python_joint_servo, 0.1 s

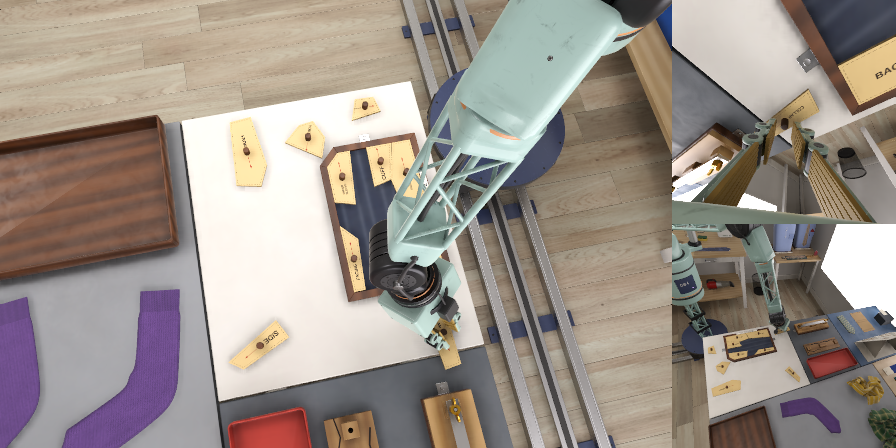R joints -14 69 91 -122 -35 36, 785 351 37, -13 47 -87, -97 -26 0, 30. Torso joints 347. Base. Camera 1006 242 1033, -19 -20 -96, -77 64 2
arm.servo_j([-0.237, 1.210, 1.594, -2.131, -0.609, 0.626])
arm.gripper.move(0.030)
torso.move(0.347)
base.move(0.000, 0.000, 0.000)

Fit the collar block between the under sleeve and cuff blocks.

arm.gripper.move(0.000)
